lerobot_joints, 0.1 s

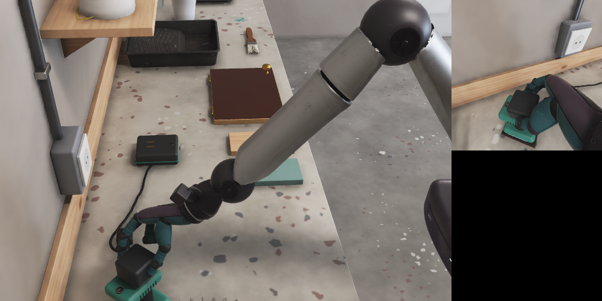R joints 7 46 7 93 17 -9 31, 715 24 148, 37 47 -80, 77 -63 -1, 49, tips 15 17 124, 23 82 125, 7 82 125, -10 43 56, -22 42 51. Torso joints 806. Camera 598 642 875, -5 -79 -61, -100 6 1
{"j1.pos": 6.8, "j2.pos": 45.5, "j3.pos": 7.5, "j4.pos": 93.1, "j5.pos": 16.8, "j6.pos": -8.6, "j7.pos": 30.6, "grip.pos": 51, "thumb_x.pos": 15.2, "thumb_y.pos": 17.2, "thumb_z.pos": 124.4, "index_x.pos": 23.2, "index_y.pos": 81.6, "index_z.pos": 125.5, "middle_x.pos": 6.5, "middle_y.pos": 81.7, "middle_z.pos": 124.9, "ring_x.pos": -10.3, "ring_y.pos": 43.0, "ring_z.pos": 55.6, "little_x.pos": -22.0, "little_y.pos": 42.1, "little_z.pos": 50.8, "t1.pos": 805.6}

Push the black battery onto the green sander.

{"j1.pos": 6.7, "j2.pos": 47.3, "j3.pos": 7.7, "j4.pos": 92.4, "j5.pos": 16.7, "j6.pos": -9.2, "j7.pos": 30.6, "grip.pos": 36, "thumb_x.pos": 19.2, "thumb_y.pos": 60.2, "thumb_z.pos": 108.4, "index_x.pos": 21.4, "index_y.pos": 58.7, "index_z.pos": 121.5, "middle_x.pos": 5.8, "middle_y.pos": 59.8, "middle_z.pos": 119.1, "ring_x.pos": -10.6, "ring_y.pos": 42.4, "ring_z.pos": 56.1, "little_x.pos": -21.3, "little_y.pos": 41.3, "little_z.pos": 51.6, "t1.pos": 805.1}
